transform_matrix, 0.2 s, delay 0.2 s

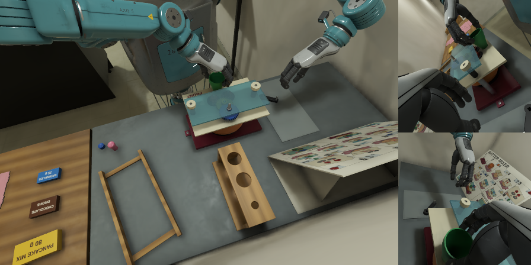R 374 5 181, -12 19 -97, 86 50 -1, 50, tips 15 14 124, 24 80 125, 6 79 125. L 510 206 159, 0 -12 -99, 4 99 -12, 31, tips 16 -26 124, 24 -72 125, 6 -72 124. Base. Camera 741 -244 603, -46 20 -87, 52 85 -8
right matrix: -0.490 0.864 -0.118 0.374 0.842 0.504 0.192 0.005 0.225 -0.005 -0.974 0.181; gripper: 0.050; thumb: 0.015 0.014 0.124; index: 0.024 0.080 0.125; middle: 0.006 0.079 0.125
left matrix: -0.999 0.039 -0.004 0.510 0.039 0.992 -0.117 0.206 -0.001 -0.117 -0.993 0.159; gripper: 0.031; thumb: 0.016 -0.026 0.124; index: 0.024 -0.072 0.125; middle: 0.006 -0.072 0.124
base: 0.000 0.000 0.000

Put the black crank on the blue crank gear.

right matrix: -0.507 0.857 -0.095 0.376 0.834 0.515 0.196 -0.005 0.217 0.020 -0.976 0.206; gripper: 0.064; thumb: 0.015 0.008 0.124; index: 0.024 0.086 0.125; middle: 0.006 0.085 0.125
left matrix: -0.999 -0.039 0.001 0.457 -0.039 0.999 -0.034 0.203 0.000 -0.034 -0.999 0.093; gripper: 0.038; thumb: 0.015 -0.020 0.124; index: 0.024 -0.073 0.126; middle: 0.006 -0.073 0.125
